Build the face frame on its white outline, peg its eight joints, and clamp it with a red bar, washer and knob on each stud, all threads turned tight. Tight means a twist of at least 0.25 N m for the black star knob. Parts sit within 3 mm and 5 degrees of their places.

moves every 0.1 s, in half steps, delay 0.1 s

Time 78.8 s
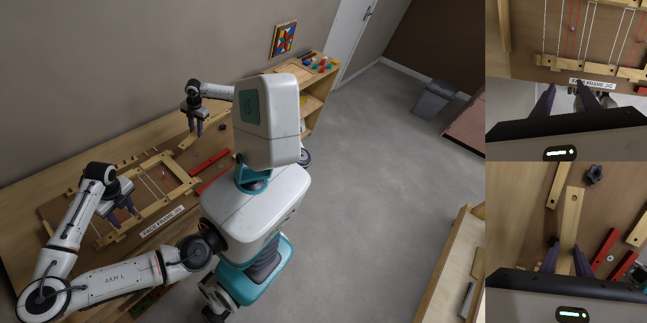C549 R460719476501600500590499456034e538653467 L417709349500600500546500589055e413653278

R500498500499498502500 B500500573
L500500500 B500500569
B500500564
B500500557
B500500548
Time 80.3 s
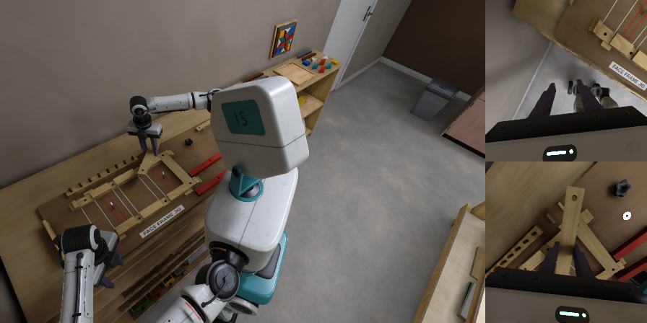C549 R418719440500600500600500492034e490653460 L423709306500600500511500599055e449653236

R503506480500484500500
R506510462500470500500
R507514446500456500500
R508518432500446500500
R511520424500440500500
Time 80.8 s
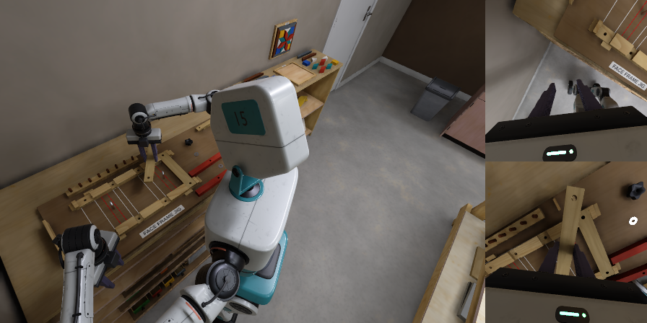C549 R419723429500600500597500525034e488655458 L423709306500600500511500599055e449653236

R511524424498440499500
R511528428498442499500
R510530442500454500500
R505528458500466500500
R503526476498480499500
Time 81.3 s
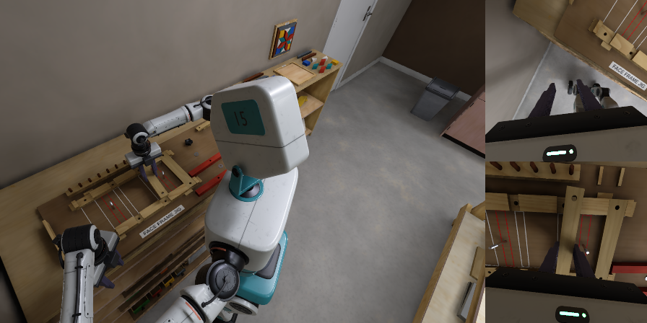C549 R422730412500600500576500565034e484657454 L423709306500600500511500599055e449653236

R501520490
R501510498500498500500
hold
hold
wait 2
R502506501498500499500
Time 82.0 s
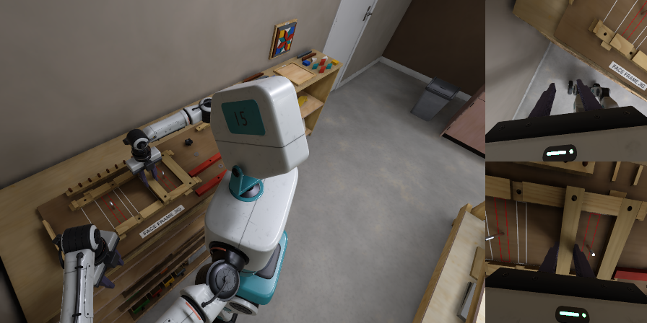C549 R422733410500600500571500570034e483660453 L423709306500600500511500599055e449653236

R503512503497502497500
R501510504500502494500
R496504505504500493500
R497506503512498493500
R499508504518500495500
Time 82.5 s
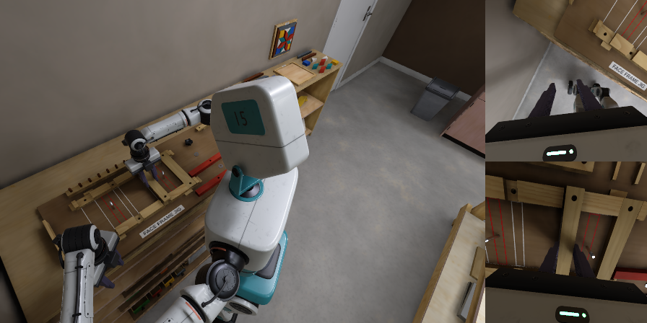C549 R422736411506600503571494570034e481661450 L423709306500600500511500599055e449653236

R498508501513500499500
R500508500506500502500
R502504499
R504502495
R502502494499500498500
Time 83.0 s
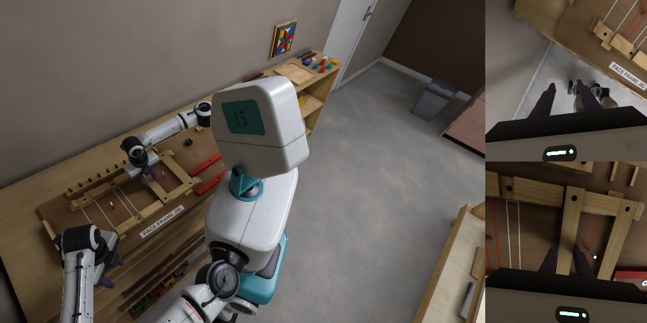C549 R422737411506599509571489569034e479661447 L423709306500600500511500599055e449653236

R497504495497500497500
R493504494
R491502493
R495504496495500505500
R495506496489500509500
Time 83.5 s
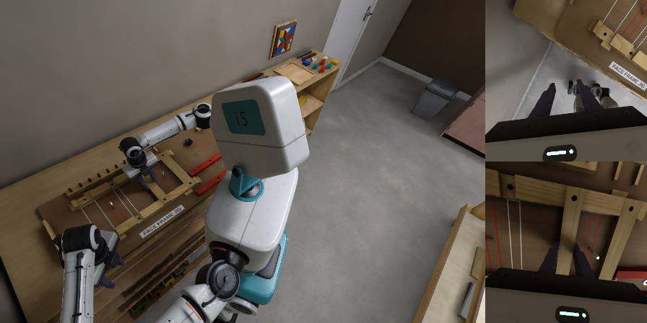C549 R421738410508599508571489569034e478662446 L423709306500600500511500599055e449653236

R497508497489500511500
R499508498491500510500
R500506500
hold
R500502500
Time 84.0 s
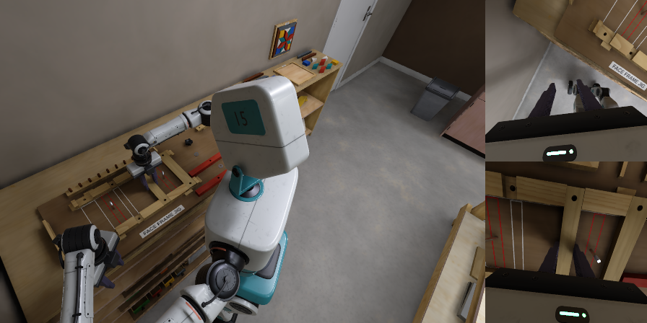C549 R421740410500600500572500570034e482663452 L423709306500600500511500599055e449653236

hold
hold
R500502500498500499510
hold
hold
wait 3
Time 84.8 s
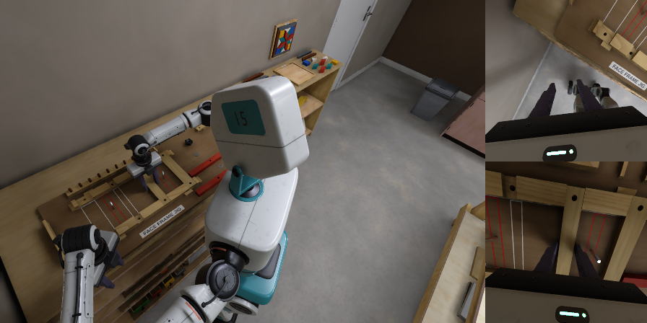C549 R421740410500600500571500570044e482663452 L423709306500600500511500599055e449653236

R500494500
R500484500
R499466502
R501446502e504466501
R507438512500504500494
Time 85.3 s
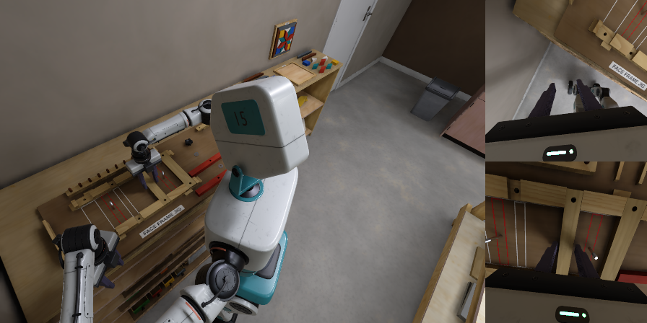C549 R421733410500600499572500570044e483659453 L423709306500600500511500599055e449653236

R516438531500512500500
R528452556500520500500
R540472580500528500500
R552488597501534498500
R557496609501540498500
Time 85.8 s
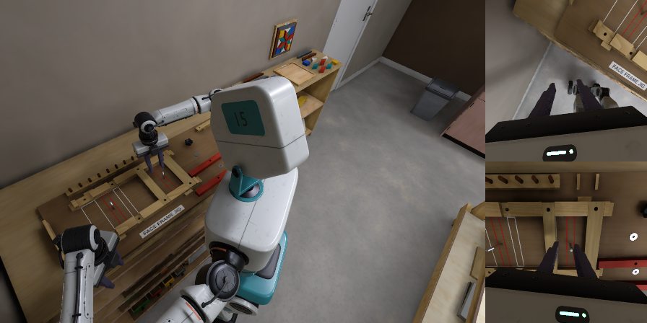C549 R430722427500600500585500553038e496654465 L423709306500600500511500599055e449653236

R560500614500542500500
R560502614500542500500
R560500614501542498500e582500539
R560500614501542498500
R560500614501540498500
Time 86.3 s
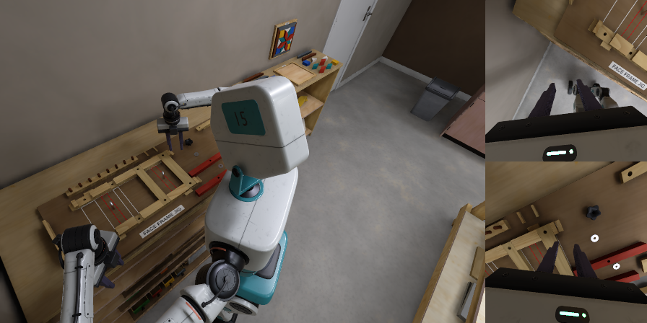C549 R447722459499600499599501514038e520656478 L423709306500600500511500599055e449653236

R560502614501540498500
R558500614501542498500
R560500614502542499500
R560500614502542501500
R560500614500540500500
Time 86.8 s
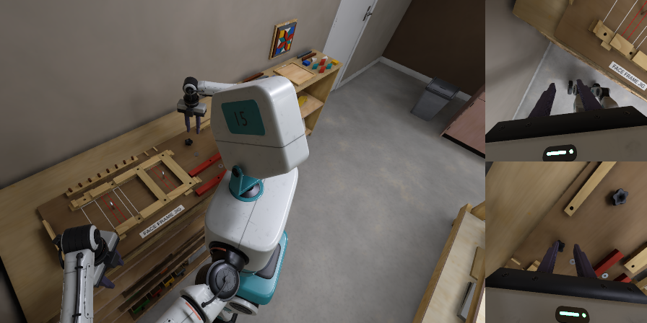C549 R463722491500600499597500474038e538659482 L423709306500600500511500599055e449653236

R560502614501540498500e533500501
R558502614502542499500
R555504609502540501500
R551512599502536499500
R540522580502528499500
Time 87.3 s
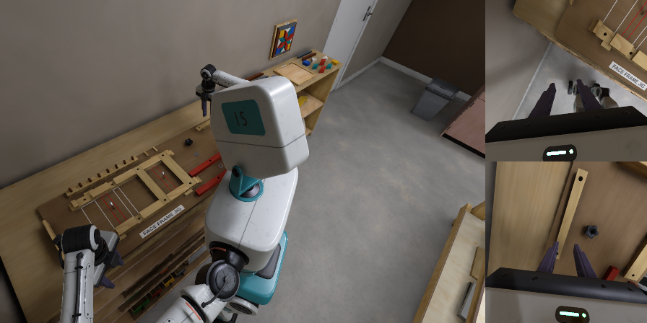C549 R480723522500600499580499440038e543660482 L423709306500600500511500599055e449653236

R525530553502518501500
R513532528502510501500
R505528512
R499518504
hold
